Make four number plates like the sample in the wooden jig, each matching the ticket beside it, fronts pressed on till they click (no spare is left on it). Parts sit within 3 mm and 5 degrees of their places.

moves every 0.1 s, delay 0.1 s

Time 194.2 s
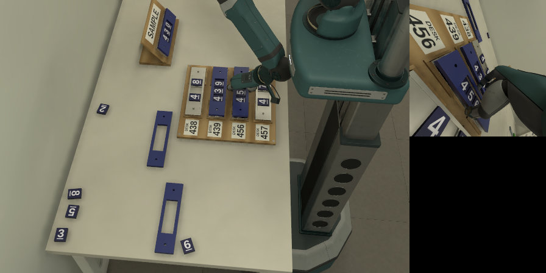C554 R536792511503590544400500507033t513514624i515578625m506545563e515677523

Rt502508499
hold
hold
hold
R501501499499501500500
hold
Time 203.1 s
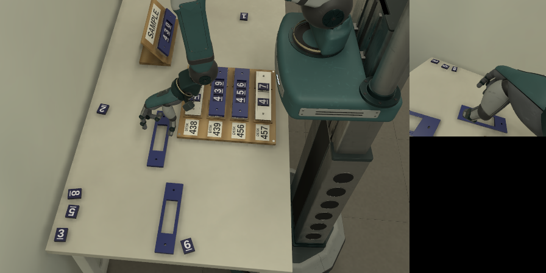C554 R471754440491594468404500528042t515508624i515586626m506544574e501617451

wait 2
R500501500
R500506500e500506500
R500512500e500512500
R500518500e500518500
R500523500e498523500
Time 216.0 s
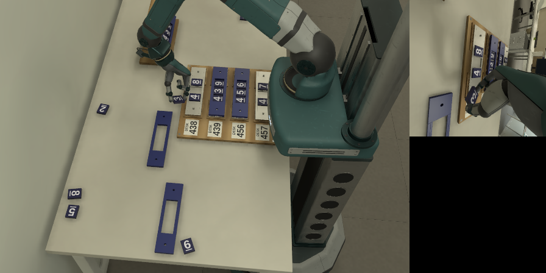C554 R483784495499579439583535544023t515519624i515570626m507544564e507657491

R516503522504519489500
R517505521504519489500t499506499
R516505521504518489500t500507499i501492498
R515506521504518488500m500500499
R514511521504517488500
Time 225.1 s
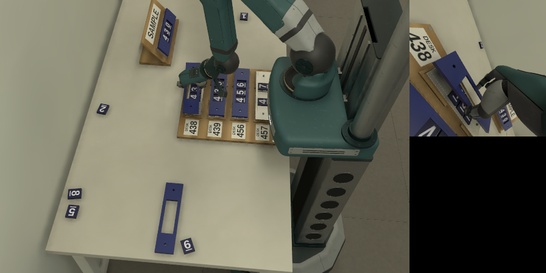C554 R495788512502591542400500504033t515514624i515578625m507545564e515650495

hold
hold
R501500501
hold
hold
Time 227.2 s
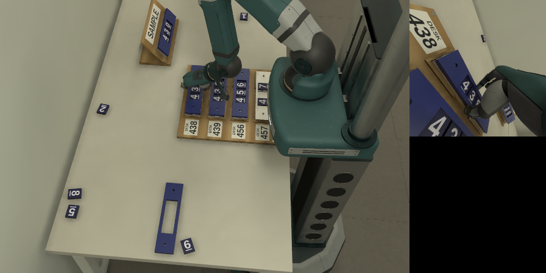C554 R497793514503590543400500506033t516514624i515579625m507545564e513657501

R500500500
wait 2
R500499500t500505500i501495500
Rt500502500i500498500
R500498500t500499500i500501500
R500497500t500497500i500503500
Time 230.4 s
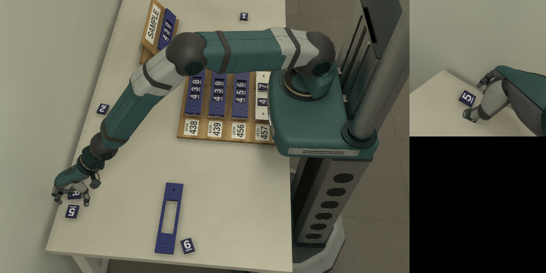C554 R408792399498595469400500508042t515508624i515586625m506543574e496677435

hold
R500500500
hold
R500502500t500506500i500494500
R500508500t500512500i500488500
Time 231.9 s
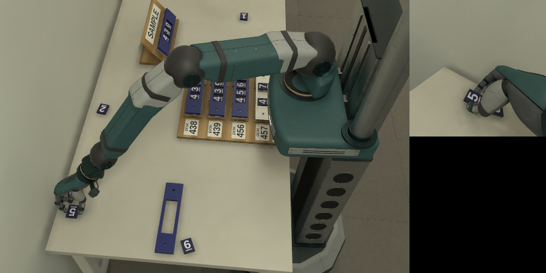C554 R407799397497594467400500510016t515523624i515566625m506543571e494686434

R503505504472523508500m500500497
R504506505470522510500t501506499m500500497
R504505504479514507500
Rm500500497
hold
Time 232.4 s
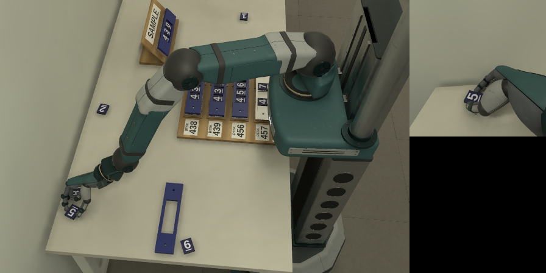C554 R407799398470571436410500543016t516524624i516566625m506543567e493688435

hold
R500501501500500500500t499503500i500497500
R500500501t500499500i500501500m500500501
R500499500t500498500i500502500
R500497500t500496500i500504500
R500489500503498501500t500490500i500512500m500500503
R499480500507495502500t500485500i500518500m500500505
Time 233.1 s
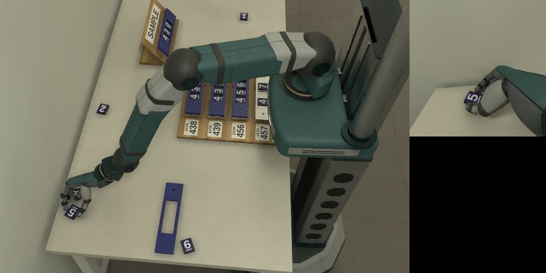C554 R407798398470571437410500543021t516521624i516569625m506543566e493688435

R499479498516488505500t499488500m500500506
R499483497525481508500m500500505
R500489496531477509500
R500493495532475509500m500500502
R500496494532475510500
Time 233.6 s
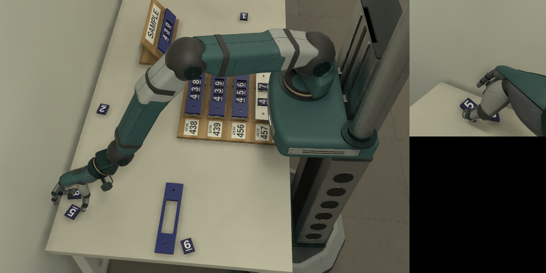C554 R407791398475589461403477509042t515507624i515586625m506543573e495680435

R500498495532474510500
R501499496532474510500
R502500495532474510500
R503501495532474511500
R503502496531474511500
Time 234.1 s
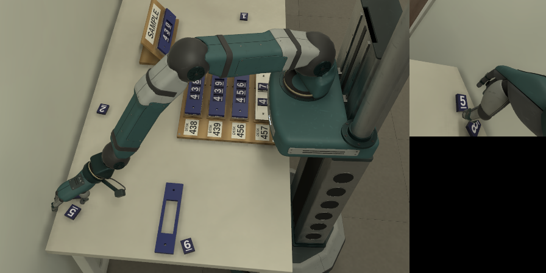C554 R407790397466594504419472448043t515507624i515586625m506543574e497678432

R503504497531474511500
R503507497529475510500
R502510498523480508500
R502511499516486506500
R501507500508493504500
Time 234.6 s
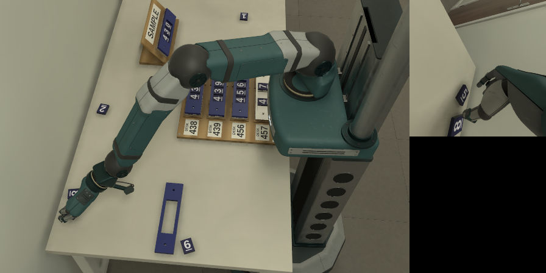C554 R408793396443577528453497412043t515507624i515586625m506543574e497680429

hold
R500500500501500500500
hold
hold
R501508499499501499500t500506500i500493500
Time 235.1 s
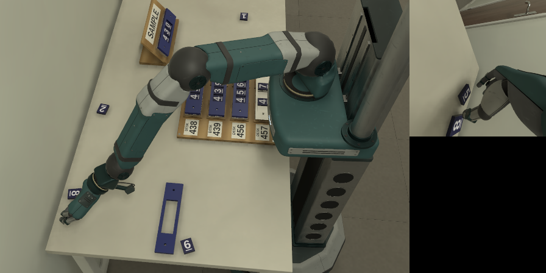C554 R408794396440574529457500410043t515507624i515586625m506543574e497681428

R501514499499501498500t500512500i500487500
R500514499i500487500
R500509500t500510500i500490500
R500504500t500508500i500496500
Rt501498500i500499500
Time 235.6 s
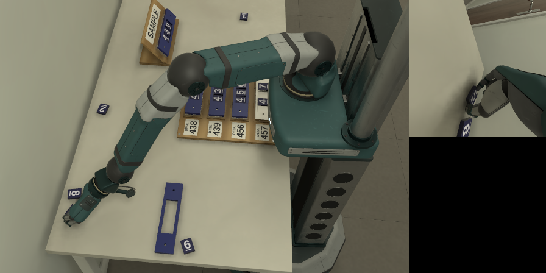C554 R408799396441575529456500410024t515519624i515573625m506543574e496685428

Rt501501499i501495499m500500499
Rt501503499i501493499m500500497
R500501501499502498500
R498500501492510488500t501506499i501493499m500500497
R496499501486520478500m500500497
R495499502483525476500t502507499m500500497
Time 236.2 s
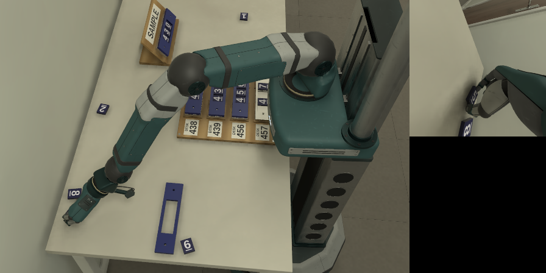C554 R408799396448580529451499413023t514519624i515570625m506543571e496685428

R496500502484525480500t502506500m500500497
R498501501490516489500m500500497
R499500501i500494499m500500497
R500495501m500500497
R500489501m500501498
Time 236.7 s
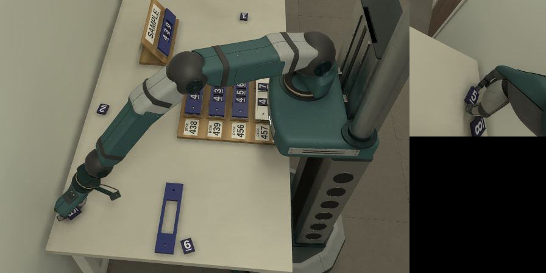C554 R407799396481596521425500434022t514519624i516570625m506543567e495686430

R500489500t501504500i501496500
Rt500503499i500497500m500501501
Rm500500502
Rm500500503
hold
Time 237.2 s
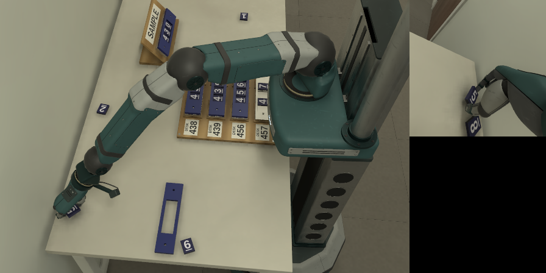C554 R407796396481596521425500434023t515519624i515571625m506544565e496683430

R500496500e500496500
R500488500e500489500
R500480500e500482500
R500476501e501478500
R500479500e500480500
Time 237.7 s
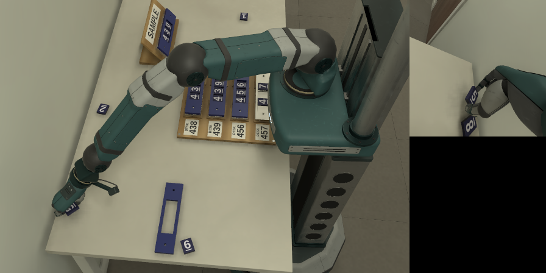C554 R407791396481596521425500434023t515519624i515571625m506544567e496679430

R500481500e500481500
R500481500e500481500
R500482500e500482500
R500482500t499503500i501496499m500500501e500482500
R500481500e500481500
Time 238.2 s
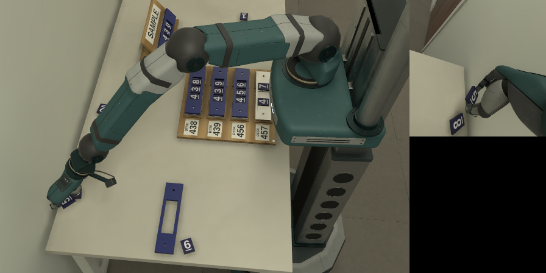C554 R407781396481596521425500434023t515519624i515571625m506544567e496668430

R500481500e500481500
R500483501e499483500
R500488501e499487500
R500494500
hold
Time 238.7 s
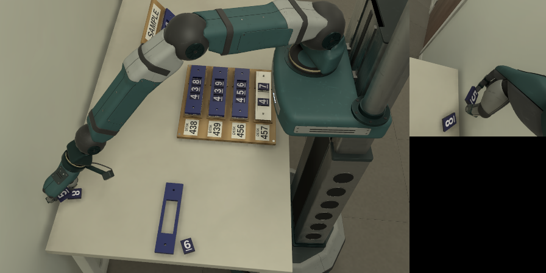C554 R407771396481596521425500434024t514518624i515570625m506544568e496659430

hold
hold
hold
B499500500
B491500500
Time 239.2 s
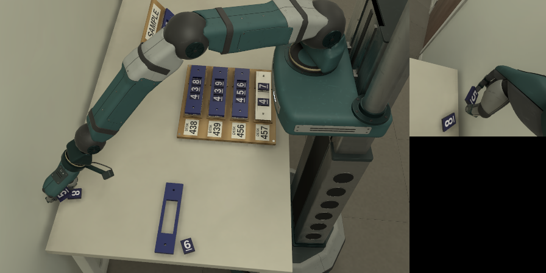C554 R407771396481596521425500434024t514518624i515570625m506544568e496659430

B476500500
R502498500500500500500 B461500501
B450500502
B444500502
B444500502
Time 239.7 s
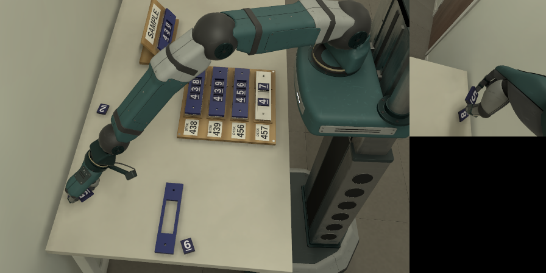C554 R422771396481596521425500434024t514518624i515570625m506544568e511659430

B447500502
B456500501
B470500501
B486500500
hold
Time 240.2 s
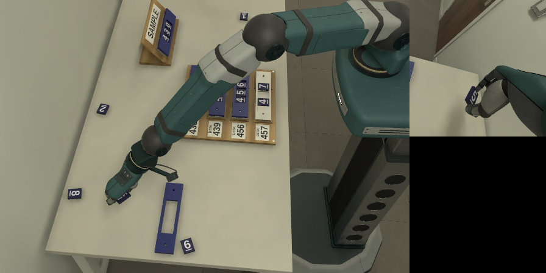C554 R449770394481596521425500433024t514518624i515570625m506544568e536659429

hold
hold
hold
hold
hold
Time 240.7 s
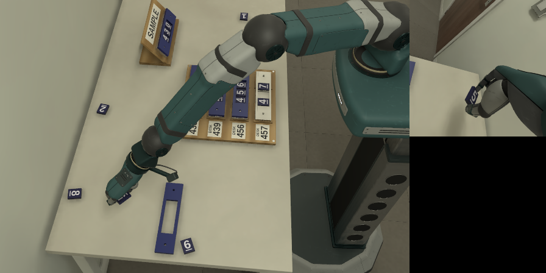C554 R448771394481596521425500433024t514518624i515570625m506544568e537659429

R507500507
R515499516501501501500
R525499528
R534500537502501501500
R541501544502502502500
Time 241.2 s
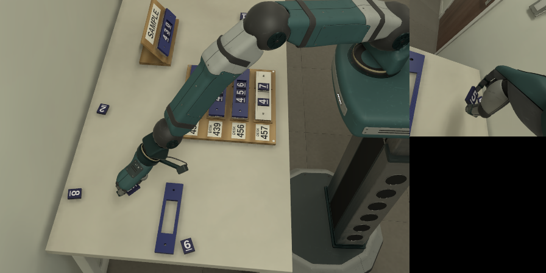C554 R454771401480596522425500434024t514518624i515570625m506544568e537652431

R544500547502503502500
R545500549502503501500t501506500i501496500m500500499
R545501550503504501500t501507499i501495499
R545501551503505501500t501507499i501494499m500500498
R544501552503505501500t500508499i500492499m500500498
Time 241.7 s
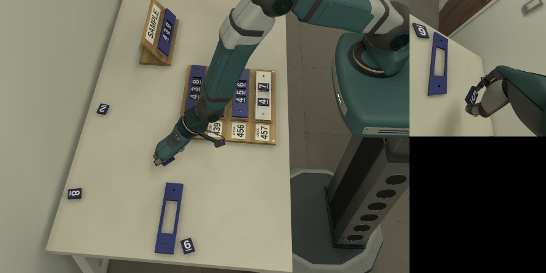C554 R477771426478594526421499438023t515519624i516571625m506544567e540638440

R544501552503506501500m500500497
R544501552503507501500
R543501552503508501500t501507499
R543501552503509501500
R543501553503510501500
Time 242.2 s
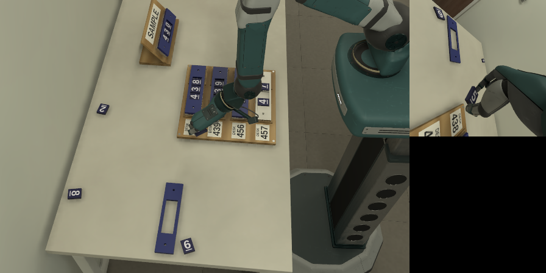C554 R501771452479592533415499448023t514520624i515570626m506544564e541633453

R543502553503511501500
R543504553503513501500
R543505553504514501500
R543507553504515500500
R543510553504516500500
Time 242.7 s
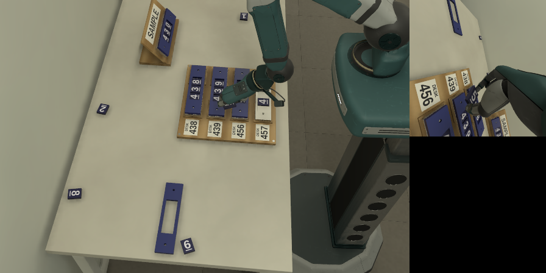C554 R526772482486589543405499470023t515520624i515570626m506544564e540637474

R544514551503518500500
R545518548503518500500
R546525541503517500500
R543531532503515500500
R531532520502510499500
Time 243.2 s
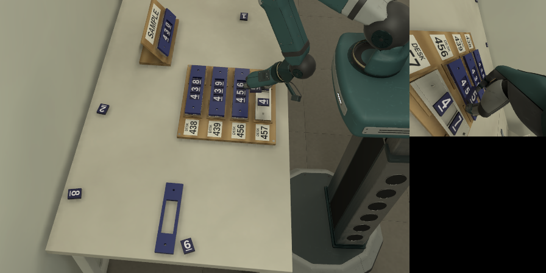C554 R550782505500587549400500501023t515520624i515570626m506544564e545652502

R517528511502505499500
R507517505
R502506502500501500500t499505499i501494499
Rt499504499i501495499m500500502
hold
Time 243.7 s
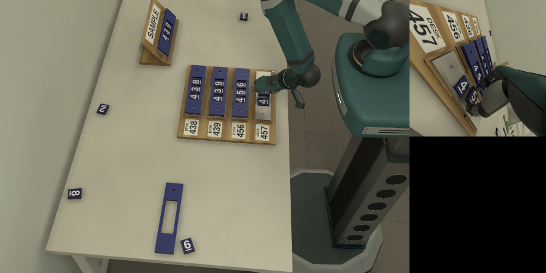C554 R556791509504586550400500508023t514519624i515570626m506544564e548667512

Rm500500503
R499502501502499500500
R499505501503498500500
R499506501
R499505500
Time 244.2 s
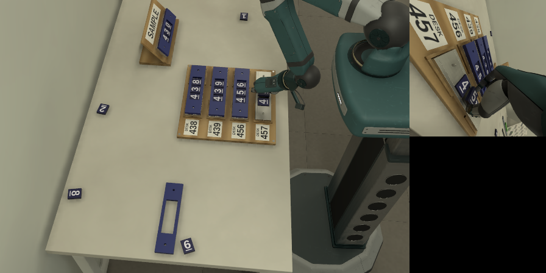C554 R556792510503585552400500506023t514519624i515570626m506544567e548669512

R500503500
hold
hold
R500500499498501500500
R500500499497502500500t501505500i500496499m500500501
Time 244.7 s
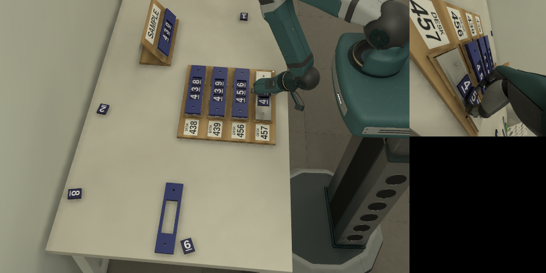C554 R556793510503585552400500506023t514519624i515570626m506544567e548670512

hold
R500499500499501500500
hold
R500500500
Rt501504499i501497499
R500499500t500501500i500499500
Rt500499500i500501500
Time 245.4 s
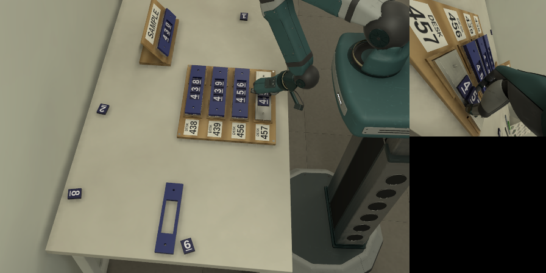C554 R556793509504587550400500509023t514519625i515570625m506544568e548669512

R500499500t500496500i500503500
R500497499t500495500i500505500
R497489494499499501500t500484500i500518500m500500503
R491483487497498502500t501483500i500521500m500500504
R481484472494495503500t501487500i500516500m500500505
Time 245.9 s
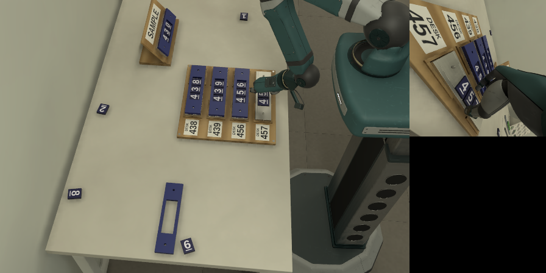C554 R556792509504587550400500508030t514515625i515575625m506544568e547667511

R472489457491492505500
R466493449488491505500
R464495445487492505500
R463496444486493504500
R462498442485493503500m500500501
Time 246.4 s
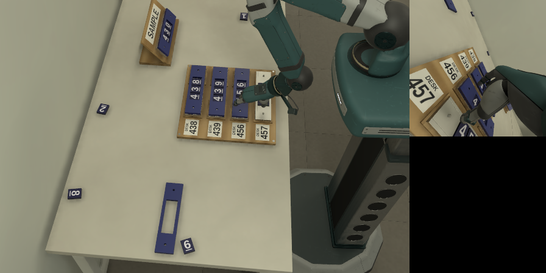C554 R541786486491594533400492496055t515499625i515594626m506544574e536658488

R461499441485494502500
R460499441485496501500
R461499442485497500500
R461499441485499499500
R460500441485500499500
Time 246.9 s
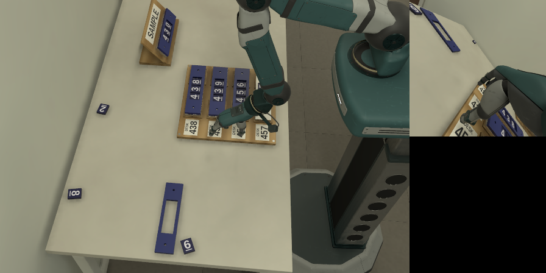C554 R522785459487599510401488490055t515499625i515594626m506544574e533651459

R461501442486501498500
R461502442486502497500
R461503442486504497500
R461506442486505496500
R462508443487505496500
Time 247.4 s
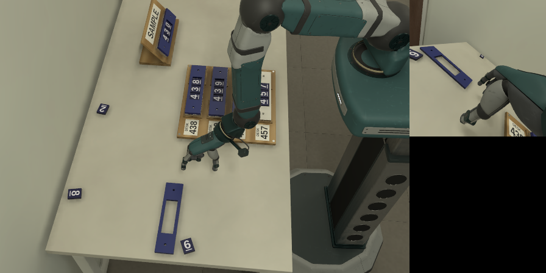C554 R499786424491598482401490497055t515499625i515594626m506544574e536650439

R463513445488506496500
R466519450489506496500
R474524463492505497500
R484524478495503498500
R493516491497502499500
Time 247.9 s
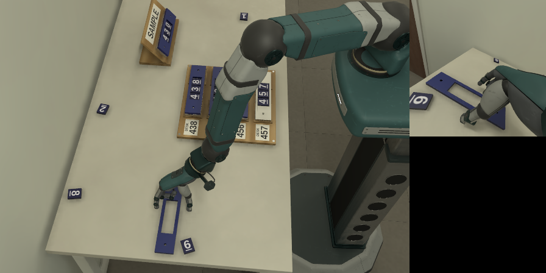C554 R481794396497593463400499507055t515499625i515594626m506544574e536663427

hold
hold
hold
hold
hold
R500498501
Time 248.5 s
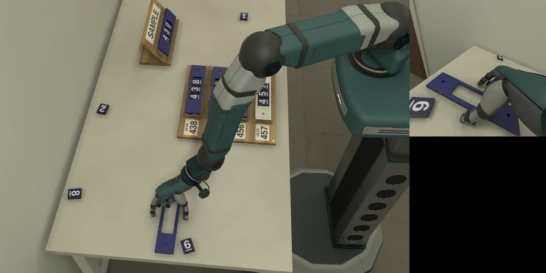C554 R479798394497592461400500509055t515499625i515594626m506544574e536668426

R500491500e500491500
R500483500e500484500
R500480500e500481500
R500484501e500484500
R500491500e499492500
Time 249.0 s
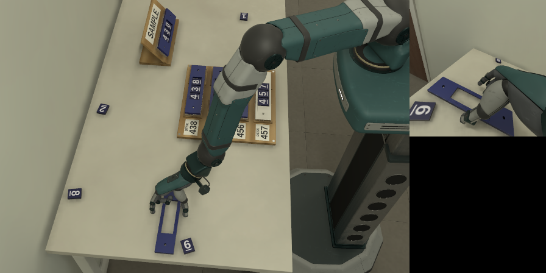C554 R480792394497592461400500509055t515499625i515594626m506544574e536662426

hold
hold
hold
hold
R500507501
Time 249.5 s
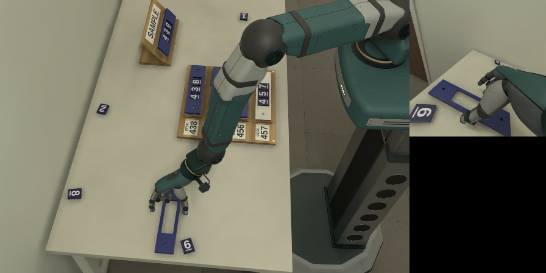C554 R480790394497592461400500509055t515499625i515594626m506544574e536660426

R501513500500500501500
R501510500
hold
hold
R500507501t500505500i500495500
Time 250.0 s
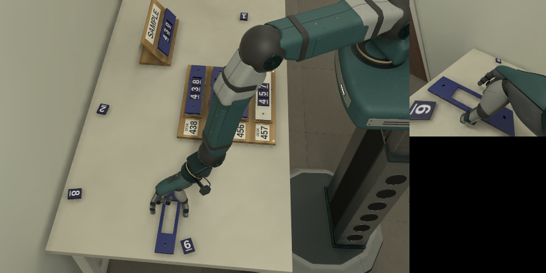C554 R480794394496592460400500509055t515499625i515594626m506544574e536663426

R500514500t500511500i500489500
R500513500i500489500
R500508500t500510500i500490500
R500504501t500509500i500496500
Rt500502500i500496500
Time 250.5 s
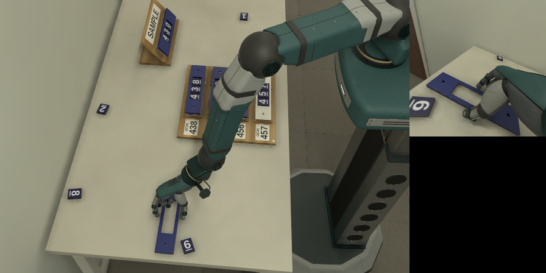C554 R480799394496592460400500509038t515510625i515582626m506544574e536668426

Rt499502500i500496500
Rt499502500
Rt499499500i500499500
Rt500503499i501496499m500500499
Rt500507499i501493499m500500497
hold
R500501500t499508499i500493499m500500497
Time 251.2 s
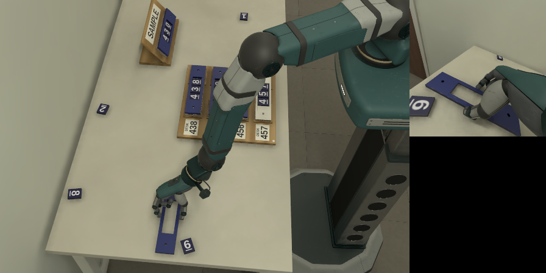C554 R480799394496592460400500509034t516512624i515577625m506544573e536668426

Rt499509499m500500497
Rt499508500m500500497
R500499501m500500497
R500489502
R502478505t500508499m500500497
R513476521500503500500
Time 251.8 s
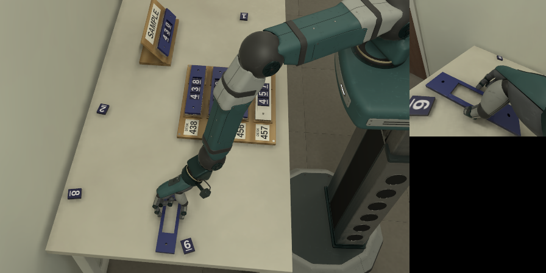C554 R480797394496592460400500509033t515513625i515577625m506544568e536667426

R525483538500505500500
R531496546500507500500i501492499m500501497
R531509545500507499500
R521521530500505499500
R509526513501501500500
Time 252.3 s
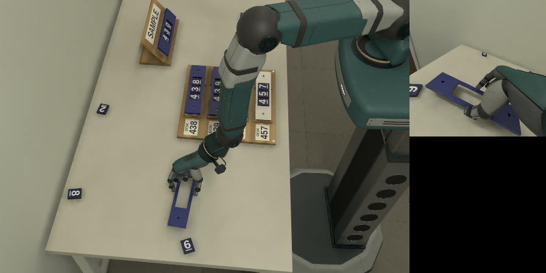C554 R490791410493592461401499517033t515513624i515577625m506545564e534657434

R501518502508493499500
R498505499514485498500
R498500498516481499500
R499500498516480500500
R500500497515481501500
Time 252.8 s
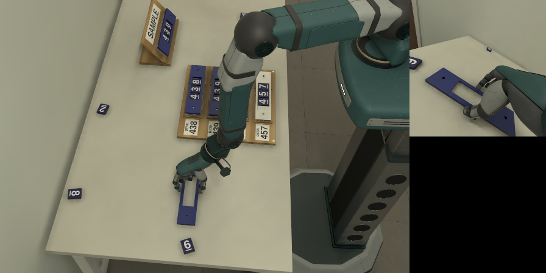C554 R494799416499597476400499502034t517513624i515577625m506545563e533661435

R500500497514481502500
R500500497513481503500
R501500497513481503500
R501500497513480504500
R501501497513480506500
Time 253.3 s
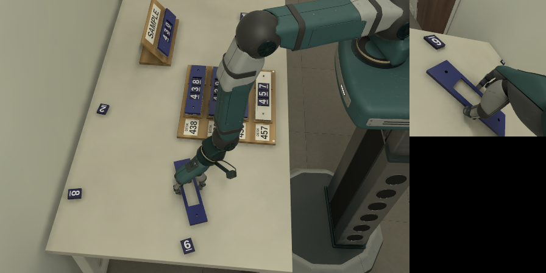C554 R494799416499600502406500466033t517513624i515577625m506545563e534659432

R502501497512481507500
R503501498512481507500
R503502498512481509500
R503502498512481511500
R504502499512481513500
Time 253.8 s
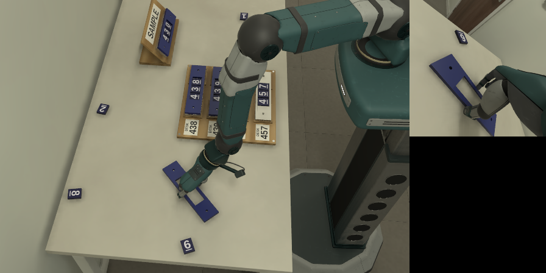C554 R494799415484597520422500438033t516513624i515577625m506545563e535660430

R504503499512481515500
R504503499513481517500
R504504499512482518500
R503503499507489513500
R501499499503496505500
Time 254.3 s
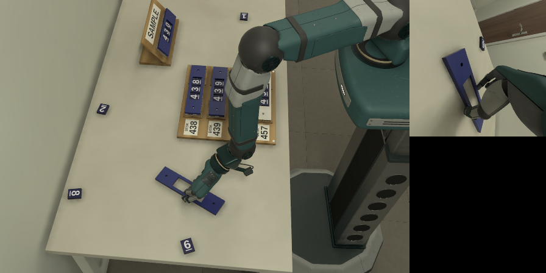C554 R494799415451582530449500414033t516513624i515577625m506545563e535666427

R500488499
R501474502
R507464515499503500500
R514462530499507499500
R521475546498511498500
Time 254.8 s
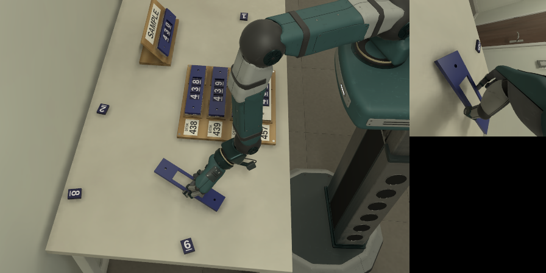C554 R496790417444577531453501412033t515513624i515577625m506545563e536658428

R527491558498514498500
R531499562498515498500
R533500562499516498500
R534500562499517498500
R535500562498519498500
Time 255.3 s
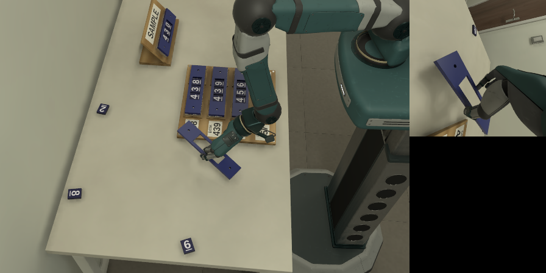C554 R509783442454580539436500424033t515513624i515577625m506545563e532653445

R536500561498520498500
R538501560498521498500
R539501560498523499500
R539500559498524499500
R539500556499524499500
